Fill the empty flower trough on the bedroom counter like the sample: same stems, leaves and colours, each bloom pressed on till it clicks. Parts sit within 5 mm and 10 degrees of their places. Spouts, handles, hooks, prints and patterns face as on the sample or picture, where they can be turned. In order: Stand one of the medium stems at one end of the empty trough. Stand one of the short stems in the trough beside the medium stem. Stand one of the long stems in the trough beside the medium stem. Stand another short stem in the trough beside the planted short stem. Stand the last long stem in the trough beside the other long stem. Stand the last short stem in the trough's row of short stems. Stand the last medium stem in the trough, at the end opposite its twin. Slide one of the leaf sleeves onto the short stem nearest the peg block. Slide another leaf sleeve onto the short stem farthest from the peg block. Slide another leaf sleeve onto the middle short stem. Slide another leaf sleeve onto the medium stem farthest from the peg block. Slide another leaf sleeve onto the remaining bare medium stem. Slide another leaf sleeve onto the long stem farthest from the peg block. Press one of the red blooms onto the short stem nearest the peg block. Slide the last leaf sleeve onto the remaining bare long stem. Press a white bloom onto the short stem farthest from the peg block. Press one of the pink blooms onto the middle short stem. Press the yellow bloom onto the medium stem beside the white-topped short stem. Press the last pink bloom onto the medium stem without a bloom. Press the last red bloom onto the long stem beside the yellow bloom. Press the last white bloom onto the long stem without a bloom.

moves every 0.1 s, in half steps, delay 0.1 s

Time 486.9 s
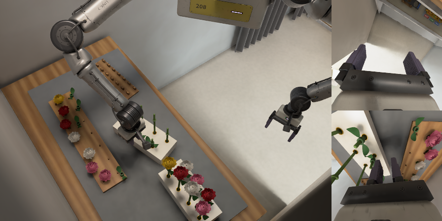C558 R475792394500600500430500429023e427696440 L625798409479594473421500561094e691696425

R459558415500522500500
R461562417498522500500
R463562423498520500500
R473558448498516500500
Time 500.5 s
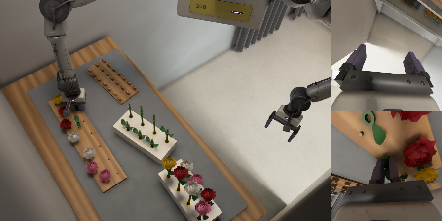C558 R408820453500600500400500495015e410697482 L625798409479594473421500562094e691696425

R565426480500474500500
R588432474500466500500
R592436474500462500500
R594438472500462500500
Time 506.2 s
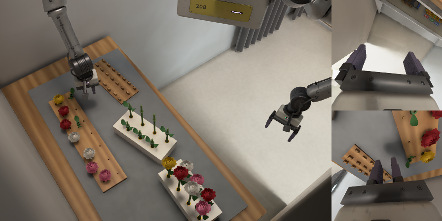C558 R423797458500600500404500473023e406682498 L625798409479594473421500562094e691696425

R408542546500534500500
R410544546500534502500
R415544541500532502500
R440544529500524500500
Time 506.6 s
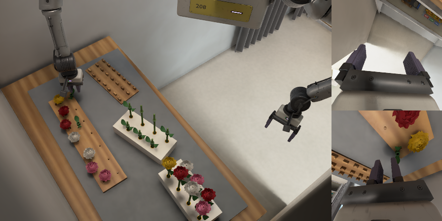C558 R404806468500600500400500497023e406683499 L625798409479594473421500562094e691696425

R467542515500514500500
R488532505
R496518502
R496506502
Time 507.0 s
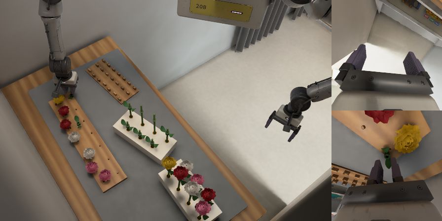C558 R398813471500600500400500506023e407689496 L625798409479594473421500561094e691696425

hold
hold
hold
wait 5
R500516500
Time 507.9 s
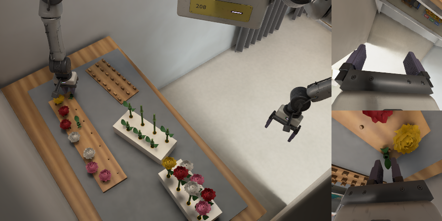C558 R398813471500600500400500506023e407690495 L625798409479594473421500562094e691696425

R500532500
R502540500500502500500
R500532500
R500520500
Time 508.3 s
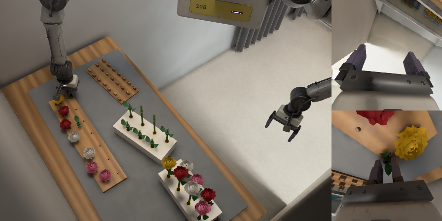C558 R398819471500600500400500507023e408694492 L625798409479594473421500561094e691696425

hold
hold
R500500500500500500494
hold
hold
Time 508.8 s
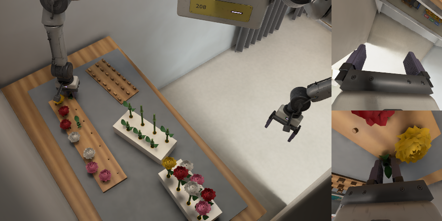C558 R398821471500600500400500507023e409696491 L625798409479594473421500562094e691696425

hold
R500502498500500500494
hold
hold
R500500500500500500494
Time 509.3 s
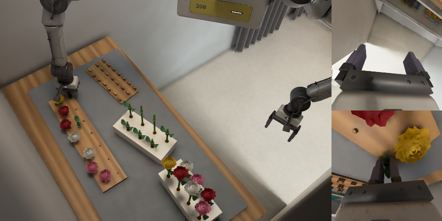C558 R398821471500600500400500507017e409696491 L625798409479594473421500561094e691696425

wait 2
R500470500
R504440498500498500500
R519416490500494500500
R542414478500488500500
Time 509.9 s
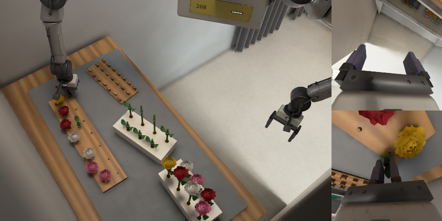C558 R398815471500600500400500506017e407691494 L625798409479594473421500561094e691695425

R569426462500482500500
R586440452500476500500
R594448446500472498500
R594450446500472498500
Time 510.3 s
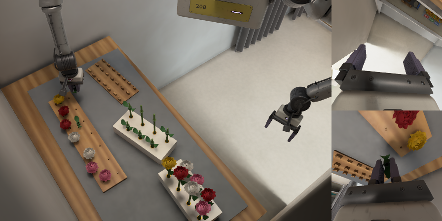C558 R410800464499600500400499495017e406681502 L625798409479594473421500561094e691696425

R594452448500474500500
R594452448500474500500
R594452448500474498500
R594450446500472498500
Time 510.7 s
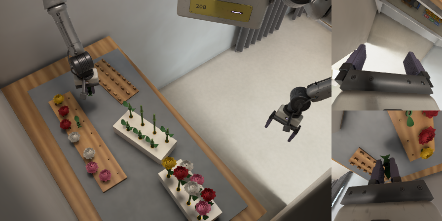C558 R429790453499600500403499476017e406681500 L625798409479594473421500561094e691696425

R592450448500472500500
R594450448500472500500
R594452448500474500500e504514435
R594452448500474500500e507512423
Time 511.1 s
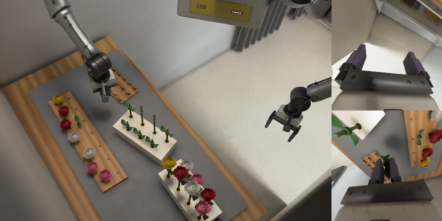C558 R448779443499600500410499457017e406683492 L625798409479594473421500561094e691696425

R592452446500474500500
R592454448502474500500
R596458448500472498500
R600466445500472498500
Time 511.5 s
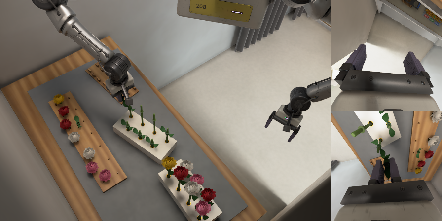C558 R467769432499600500419499441017e408686475 L625798409479594473421500561094e691696425

R601476443500472500500e546518384
R597486443500472500500e554516385
R580492455500476500500
R558494469500484500500
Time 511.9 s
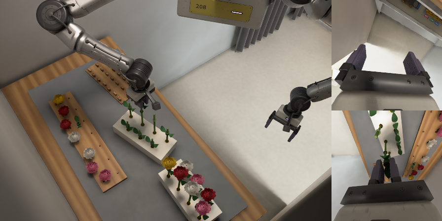C558 R487764420500600500433500426017e417690453 L625798409479594473421500561094e691696425

R532496481500490500500
R515498491
R506500497500498498500
R502500500
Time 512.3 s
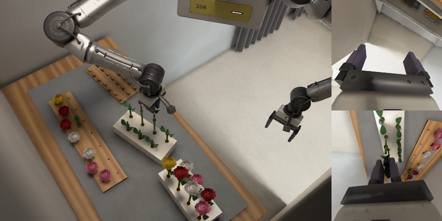C558 R495763415499600500439500421017e423692444 L625798409479594473421500561094e691696425

R500500500500500500500
hold
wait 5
R500518500
R500536500
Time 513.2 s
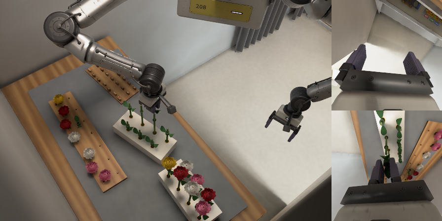C558 R496763415500600500439500421017e423692444 L625798409479594473421500561094e691696425

R502538500
R502526500
R500518500
R500518500
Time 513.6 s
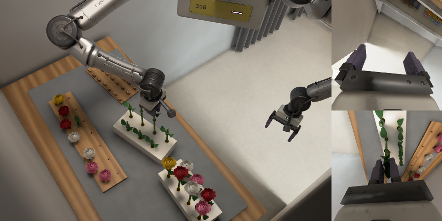C558 R496769415500600500439500421017e424696444 L625798409479594473421500561094e691696425

R500528500
R500540500
R500544502
R498542502500500500510e510516497
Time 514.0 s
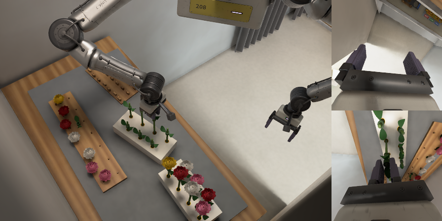C558 R496775415500600500439500421017e425699444 L625798409479594473421500561094e691696425

R498526502500500500506
hold
hold
hold
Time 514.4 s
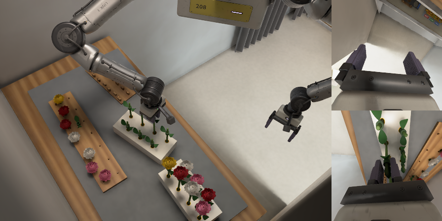C558 R495781416500600500439500421023e426701443 L625798409479594473421500561094e691696425

hold
hold
hold
hold
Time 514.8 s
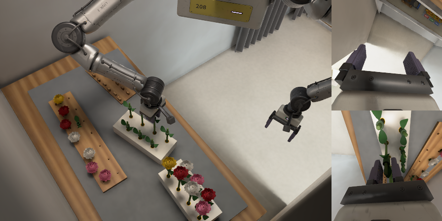C558 R495781416500600500439500421023e426701443 L625798409479594473421500562094e691696425

R502470500
R498440500
R476424500
R448432504500500500538
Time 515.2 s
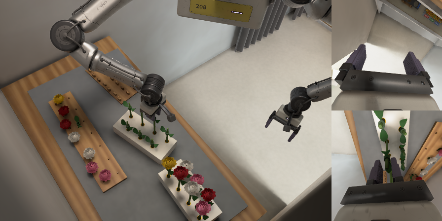C558 R496775416500600500439500420023e425698444 L625798409479594473421500562094e691696425

R418464509
R399500511
R389524514e455470580
R389532514
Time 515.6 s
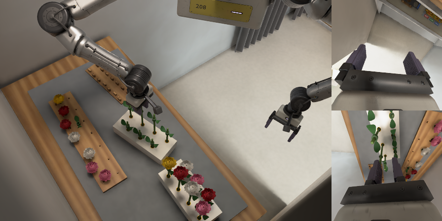C558 R481767417500600500439500421032e416690455 L625798409479594473421500562094e691696425

R391540511
R395548511
R399552511
R399556511
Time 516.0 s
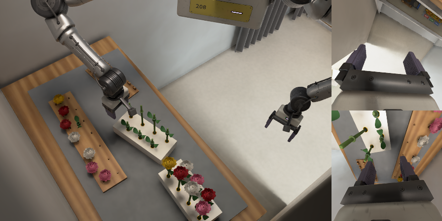C558 R458775420500600500439500420061e410686470 L625798409479594473421500562094e691696425

R399556511
R399556513
R399554511e499504510
R399556513
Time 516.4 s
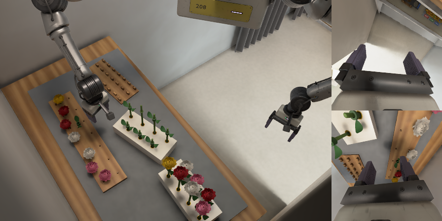C558 R438786422500600500439500420061e408687477 L625798409479594473421500561094e691696425

R400554509
R401556513
R401556511
R403552510
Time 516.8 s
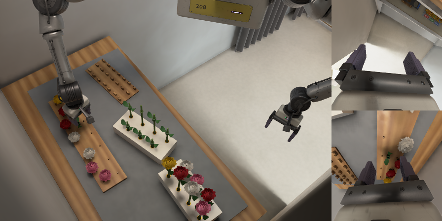C558 R417798425500600500439500420061e409690477 L625798409479594473421500561094e691696425

R420542509
R444530507
R468518503
R484510499
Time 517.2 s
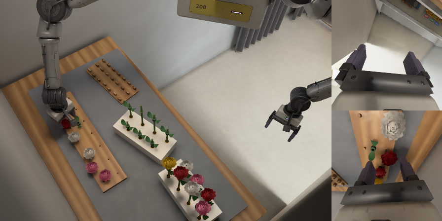C558 R401807427500600500439500421061e411696475 L625798409479594473421500561094e691696425

R492504499
hold
R500500502
hold
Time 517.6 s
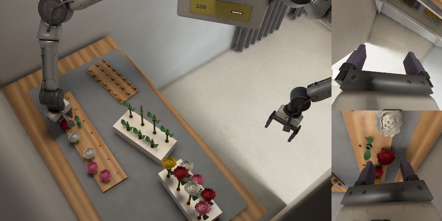C558 R398808427500600500439500421061e411697475 L625798409479594473421500562094e691696425

hold
hold
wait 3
R502522502
R502542502e516528479
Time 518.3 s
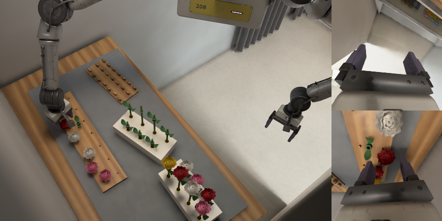C558 R398808427500600500439500421061e411697475 L625798409479594473421500561094e691696425

R504552502e520536474
R502544500
R500526502
hold
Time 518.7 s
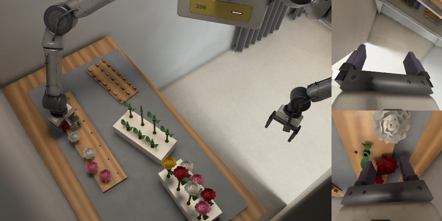C558 R399818427500600500439500420061e415703471 L625798409479594473421500561094e691696425

hold
R498500498500500500497
hold
R500500500
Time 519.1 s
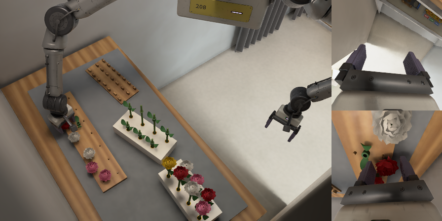C558 R399818427500600500439500420061e415704471 L625798409479594473421500561094e691696425

R500498500500500500496
hold
R500500500500500500497
hold
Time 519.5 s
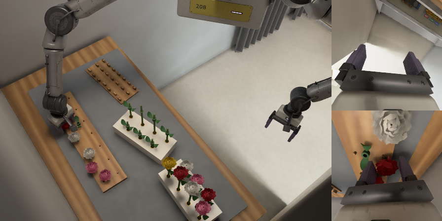C558 R399818427500600500439500420054e415704471 L625798409479594473421500561094e691696425

R500500500500500500497
R500500500
R500500500500500500497
hold
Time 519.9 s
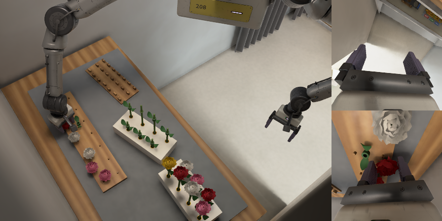C558 R399818427500600500439500420050e415704471 L625798409479594473421500561094e691696425

hold
R500500500500500500497
hold
hold
R500500500500500500497
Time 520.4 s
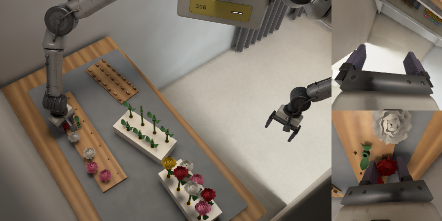C558 R399818427500600500439500420046e415705471 L625798409479594473421500562094e691696425

hold
hold
R500500500500500500497
R500496500
R504472500
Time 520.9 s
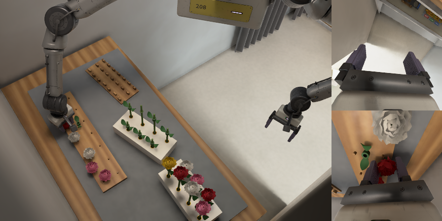C558 R399818427500600500439500420042e415705471 L625798409479594473421500562094e691696425

R514448499500504500497
R542436494500512500500
R574440492500522500500
R597448488500526500500
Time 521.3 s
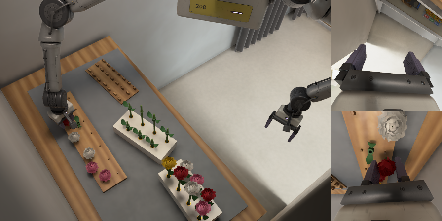C558 R402810427500600500436500423039e411697474 L625798409479594473421500562094e691696425

R603456487500530500497e492472501
R605458487500530498508e496480496
R605458487500530498500e499488492
R603458489502532500508
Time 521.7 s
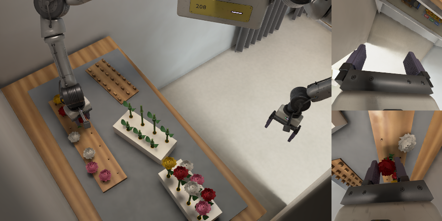C558 R423800424500600500423499437038e409691475 L625798409479594473421500561094e691696425

R603460487502532500500
R605460485500530498508
R605460487500530498508
R605458487500530500500e513510463
